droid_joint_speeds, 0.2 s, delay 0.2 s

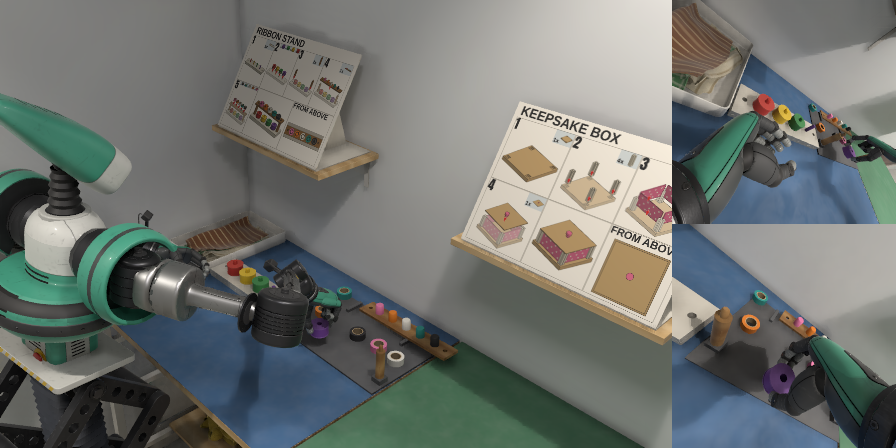R joints 86 72 -101 115 42 -53 70, 506 -288 71, 0 2 -100, 99 -14 0, 40, tips 16 18 124, 24 73 125, 6 73 125, -10 41 58, -21 40 52. L joints 0 13 5 108 74 -63 29, 460 106 90, -6 -97 -24, -96 -1 26, 22, tips 15 -28 124, 21 -66 126, 4 -66 125, -13 -66 122, -27 -68 109. Torso joints 243. Base. Camera -641 -1279 1165, 68 56 -47, 64 -77 1

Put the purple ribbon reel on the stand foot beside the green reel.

[0.20, -0.24, 0.23, 0.00, 0.34, -0.30, -0.20, 0.74, 0.002, 0.000, -0.005, 0.000, 0.000, 0.000, 0.000, 0.000, 0.000, -0.005, 0.009, -0.002, 0.000, 0.000, 0.000, -0.01, 0.00, 0.00, 0.01, 0.00, 0.00, 0.00, 0.77, 0.000, 0.000, 0.000, 0.000, 0.000, 0.000, 0.000, 0.000, 0.000, 0.000, 0.000, 0.000, 0.000, 0.000, 0.000, 0.000, 0.000, 0.000, 0.00]
